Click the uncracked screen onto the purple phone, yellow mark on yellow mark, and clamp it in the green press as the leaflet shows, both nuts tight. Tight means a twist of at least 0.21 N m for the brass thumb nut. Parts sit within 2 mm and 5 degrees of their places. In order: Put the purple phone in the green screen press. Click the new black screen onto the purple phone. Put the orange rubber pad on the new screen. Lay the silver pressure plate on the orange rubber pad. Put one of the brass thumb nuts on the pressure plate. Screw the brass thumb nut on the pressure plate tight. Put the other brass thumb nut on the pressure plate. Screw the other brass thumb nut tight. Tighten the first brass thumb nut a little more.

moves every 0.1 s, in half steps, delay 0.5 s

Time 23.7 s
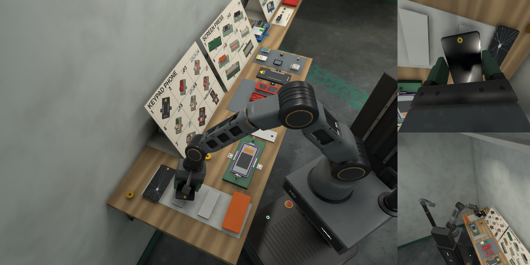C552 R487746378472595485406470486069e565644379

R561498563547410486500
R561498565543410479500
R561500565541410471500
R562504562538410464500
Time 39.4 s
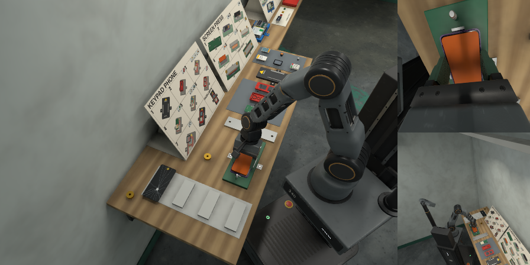C552 R539756405487595472410500543063e582636395

hold
hold
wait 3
R504482507504494503495
R508464519511484508500
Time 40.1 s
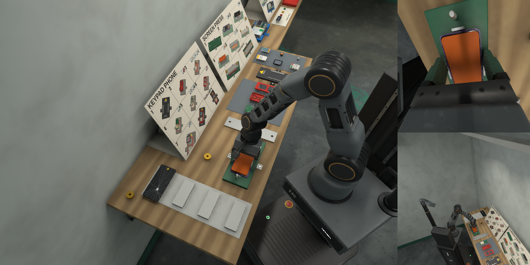C552 R539756405487595472410500543075e582636395

R523454544527460517500
R536456569543436520500
R547462584546418514500
R549468589540408504500
R554480589527404488500
R555490586515404474500
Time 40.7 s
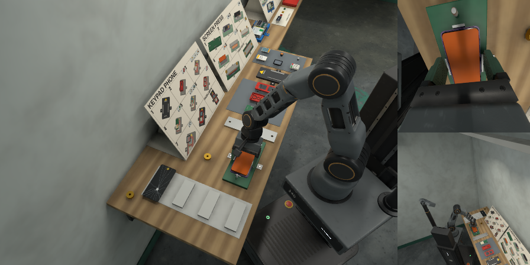C552 R541751407485596476406494535071e589632392

R556506581501408463500
R554522576487414459500
R549546562478428459500
R539564547476444463500
